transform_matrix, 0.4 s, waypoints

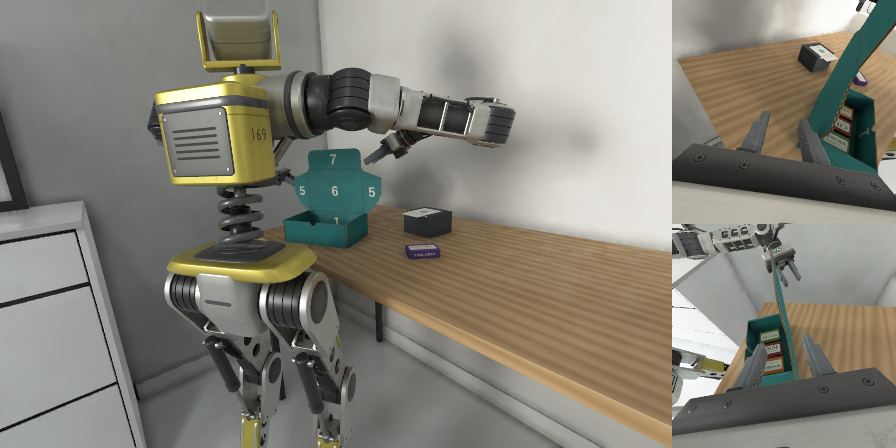R 478 -149 260, 13 85 -50, 99 -15 0, 50. L 574 164 167, 17 -85 -50, -98 -20 0, 40. Base. Camera -561 -407 326, 90 35 -25, 34 -94 -6
right matrix: 0.076 0.989 0.130 0.478 0.497 -0.151 0.854 -0.149 0.864 -0.001 -0.503 0.260; gripper: 0.050
left matrix: 0.096 -0.980 0.174 0.574 -0.489 -0.198 -0.849 0.164 0.867 -0.004 -0.498 0.167; gripper: 0.040
base: 0.000 0.000 0.000

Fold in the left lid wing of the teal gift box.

right matrix: 0.075 0.989 0.131 0.485 0.490 -0.151 0.859 -0.107 0.869 -0.001 -0.496 0.260; gripper: 0.025
left matrix: 0.096 -0.980 0.174 0.574 -0.489 -0.199 -0.849 0.165 0.867 -0.003 -0.499 0.167
